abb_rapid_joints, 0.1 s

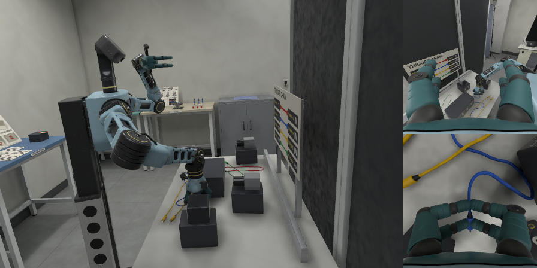R joints 26 80 -58 124 63 -69 16, 338 -320 875, 3 0 -100, 87 50 2, 0, tips 19 -5 108, 19 6 109, -19 9 108, -19 -9 108. L joints 65 40 0 142 -81 71 -64, 283 59 1446, 34 -94 -7, -94 -33 -4, 112, tips 19 66 131, 19 -66 131, -19 -66 131, -19 66 131. Torso joints 777. Base. Camera 140 -1256 1434, 23 94 -26, 96 -26 -8
T_ROB_R: MoveAbsJ [26.4,80.4,-57.7,124.5,62.6,-69.3,16.3], vmax, fine, tool0;
T_ROB_R: g_MoveTo 0.0;
T_ROB_R: Set_thumb [18.6,-4.7,108.1];
T_ROB_R: Set_index [18.6,5.5,108.8];
T_ROB_R: Set_middle [-18.6,9.2,107.7];
T_ROB_R: Set_ring [-18.6,-8.7,107.8];
T_ROB_L: MoveAbsJ [64.8,39.9,-0.3,142.5,-81.3,71.0,-64.5], vmax, fine, tool0;
T_ROB_L: g_MoveTo 111.7;
T_ROB_L: Set_thumb [18.6,66.1,131.0];
T_ROB_L: Set_index [18.6,-66.1,131.0];
T_ROB_L: Set_middle [-18.6,-66.1,131.0];
T_ROB_L: Set_ring [-18.6,66.2,131.0];
Set_torso [776.8];
Set_base [0.0,0.0,0.0];

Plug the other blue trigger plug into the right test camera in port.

T_ROB_R: MoveAbsJ [28.4,81.7,-55.7,132.9,53.5,-71.3,21.1], vmax, fine, tool0;
T_ROB_R: Set_thumb [18.6,5.2,99.3];
T_ROB_R: Set_index [18.6,-10.4,93.8];
T_ROB_R: Set_middle [-18.6,-5.7,95.3];
T_ROB_R: Set_ring [-18.6,6.2,95.4];
Set_base [-0.1,0.0,0.0];
